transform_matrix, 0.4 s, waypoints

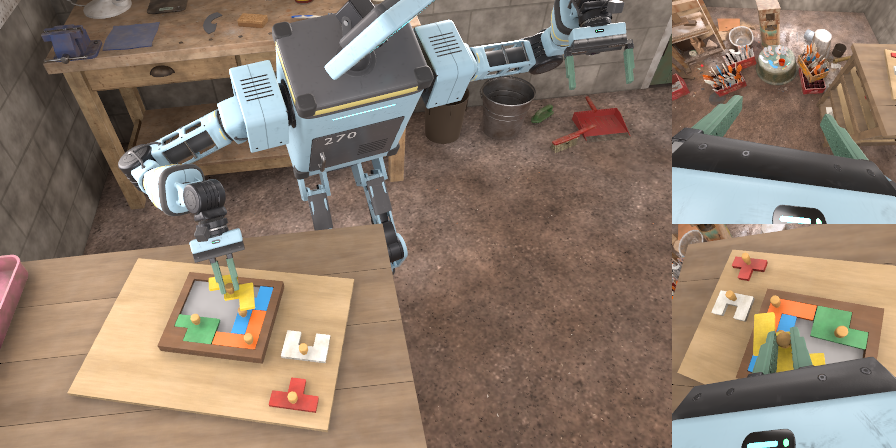R 462 -432 122, 69 -1 -73, -2 -100 0, 19. L 386 496 370, 75 -23 -62, -39 -91 -13, 110. Base. Camera 1222 -361 1078, -66 16 -74, 31 95 -6
right matrix: 0.728 -0.016 0.685 0.462 -0.012 -1.000 -0.010 -0.432 0.685 -0.001 -0.728 0.122; gripper: 0.019
left matrix: 0.538 -0.387 0.749 0.386 -0.339 -0.913 -0.228 0.496 0.772 -0.131 -0.622 0.370; gripper: 0.110
base: 0.000 0.000 0.000

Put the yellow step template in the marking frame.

right matrix: 0.701 -0.289 0.652 0.454 -0.209 -0.957 -0.199 -0.475 0.682 0.003 -0.731 0.103; gripper: 0.000
left matrix: 0.539 -0.387 0.749 0.386 -0.339 -0.913 -0.228 0.496 0.772 -0.131 -0.623 0.370
